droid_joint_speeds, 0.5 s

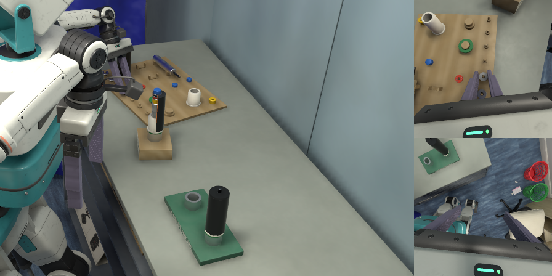R joints 141 62 -97 116 -50 113 -120, 300 -279 1152, 0 0 -100, 0 -100 0, 128. L joints 118 130 -115 76 -80 81 -88, 167 662 790, 37 -26 -89, -57 -82 0, 25. Torso joints 331. Base. Camera 557 -1138 1864, -4 83 -56, 99 12 10

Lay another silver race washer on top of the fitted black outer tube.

[0.00, 0.00, 0.00, 0.00, 0.00, 0.00, 0.00, 0.00, -0.16, 0.03, 0.42, 0.24, 0.00, 0.23, 0.31, 0.86, 0.001, 0.000, 0.000, 0.000]
